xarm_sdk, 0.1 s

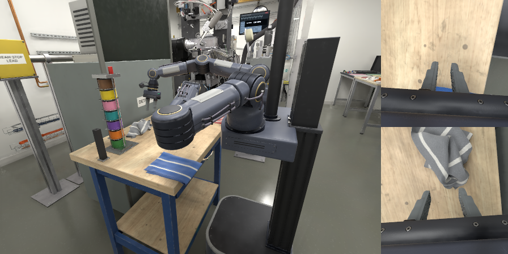R 684 -9 939, 6 25 -97, 99 -11 4, 48. L 327 182 912, 26 -19 -95, -97 0 -26, 22. Base. Camera -50 855 1247, 43 -83 -37, -89 -45 -3
right.set_servo_cartesian([684.0, -9.1, 938.8, 177.7, -14.5, 84.5])
right.set_gripper_position(375)
left.set_servo_cartesian([326.6, 182.3, 911.7, -164.7, -10.7, -92.8])
left.set_gripper_position(166)
base.move(0.0, 0.0, 0.0)

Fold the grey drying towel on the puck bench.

right.set_servo_cartesian([684.3, -0.8, 911.5, 176.7, -12.8, 87.4])
right.set_gripper_position(327)
left.set_servo_cartesian([326.5, 182.3, 911.7, -164.6, -10.7, -92.8])
base.move(0.1, -0.2, 0.0)
